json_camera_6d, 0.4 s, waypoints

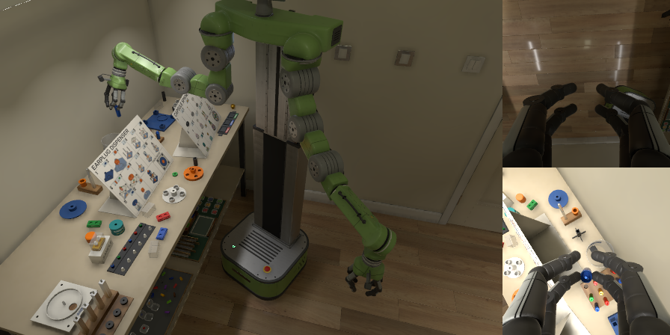R -658 -294 1639, -31 89 34, -69 -46 56, 15, tips 18 -15 147, 18 15 147, -18 16 147, -18 -16 147. L 371 398 1155, 1 77 64, -94 -21 26, 28, tips 18 22 147, 18 -22 146, -18 -22 146, -18 22 146. Base. Camera 1150, -1 -77 -64
{"right": {"position": [-0.658, -0.294, 1.639], "rotation": [-0.656, 0.064, -0.752, -0.690, -0.456, 0.563], "gripper": 0.015, "thumb": [0.018, -0.015, 0.147], "index": [0.018, 0.015, 0.147], "middle": [-0.018, 0.016, 0.147], "ring": [-0.018, -0.016, 0.147]}, "left": {"position": [0.371, 0.398, 1.155], "rotation": [-0.335, 0.607, -0.721, -0.942, -0.208, 0.262], "gripper": 0.028, "thumb": [0.018, 0.022, 0.147], "index": [0.018, -0.022, 0.146], "middle": [-0.018, -0.022, 0.146], "ring": [-0.018, 0.022, 0.146]}, "base": [0.000, 0.000, 0.000]}

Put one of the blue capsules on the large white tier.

{"right": {"position": [-0.658, -0.293, 1.639], "rotation": [-0.656, 0.065, -0.752, -0.690, -0.456, 0.562], "gripper": 0.015, "thumb": [0.018, -0.016, 0.147], "index": [0.018, 0.015, 0.146], "middle": [-0.018, 0.008, 0.145], "ring": [-0.018, -0.008, 0.144]}, "left": {"position": [0.370, 0.399, 1.155], "rotation": [-0.335, 0.608, -0.720, -0.942, -0.208, 0.263], "gripper": 0.028, "thumb": [0.018, 0.022, 0.147], "index": [0.018, -0.022, 0.147], "middle": [-0.018, -0.022, 0.147], "ring": [-0.018, 0.022, 0.147]}, "base": [-0.028, 0.019, -0.204]}
